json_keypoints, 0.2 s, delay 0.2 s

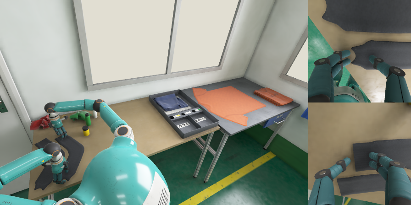R 607 -209 823, -7 2 -100, -97 22 7, 44, tips 0 -31 146, 12 30 147, -12 30 147. L 351 27 823, 1 -5 -100, 34 -94 5, 44, tips 0 31 145, 12 -30 146, -12 -30 146. Base. Camera -244 396 1727, 23 -80 -55, -94 -33 8
{"right": {"points": [615.0, -212.1, 942.5, 637.8, -216.5, 820.5, 575.4, -202.1, 825.2], "thumb": [0.0, -30.9, 145.8], "index": [11.5, 30.4, 146.6], "middle": [-11.5, 30.3, 146.8]}, "left": {"points": [349.5, 33.6, 942.5, 361.8, -2.7, 824.4, 340.2, 57.2, 821.0], "thumb": [0.0, 31.0, 145.3], "index": [11.5, -29.8, 146.2], "middle": [-11.5, -29.8, 146.2]}, "base": [0.0, 0.0, 0.000]}

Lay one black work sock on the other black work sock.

{"right": {"points": [615.1, -212.2, 937.7, 637.7, -216.6, 815.6, 575.6, -202.3, 820.3], "thumb": [0.0, -30.9, 145.9], "index": [11.5, 30.2, 147.2], "middle": [-11.5, 30.1, 147.3]}, "left": {"points": [349.6, 33.6, 939.0, 362.0, -2.8, 820.9, 340.4, 57.3, 817.4], "thumb": [0.0, 31.3, 145.1], "index": [11.5, -29.9, 146.1], "middle": [-11.5, -29.9, 146.1]}, "base": [0.0, -0.1, 0.000]}
